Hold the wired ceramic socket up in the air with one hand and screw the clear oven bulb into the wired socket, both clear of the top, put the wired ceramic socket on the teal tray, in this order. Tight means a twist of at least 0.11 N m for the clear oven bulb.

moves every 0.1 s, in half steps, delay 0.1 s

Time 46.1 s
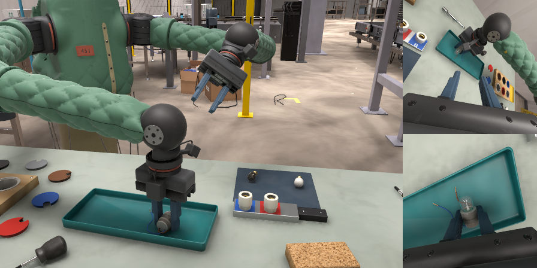C523 R482611390499600499591501458029e365537439 L500560435453562436418442504039e555546592

R497496501500500500517
hold
hold
hold
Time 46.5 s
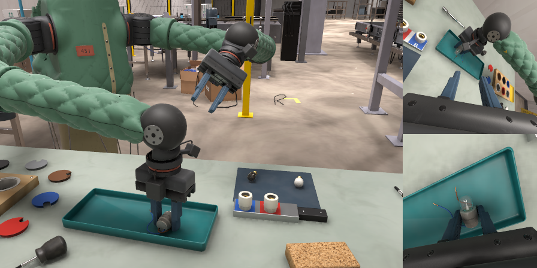C523 R482611390499600499591501458040e365537439 L500560435453561436418442504039e555546592

hold
R499490502
R499480502
R499460502
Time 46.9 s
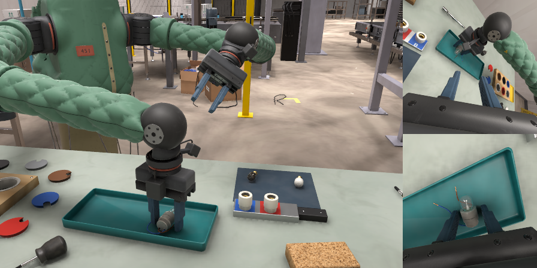C523 R482610390499600499591501458046e365537439 L500560435453562436418442504039e555546592

R497442501
R499424502
R498416504
R498418504
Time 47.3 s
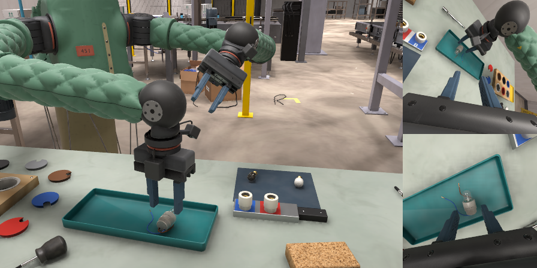C523 R482598390499600499591501458046e364532438 L500560435453561436418442504039e555546592

R499424502
R499446502
R499464502
R499480502
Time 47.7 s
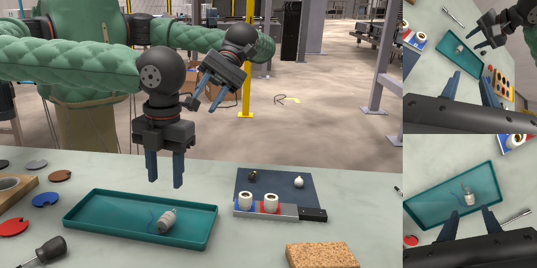C523 R482585391499600499591501458046e364525438 L500559435453561436418442504039e555546592

R499490502
hold
hold
hold
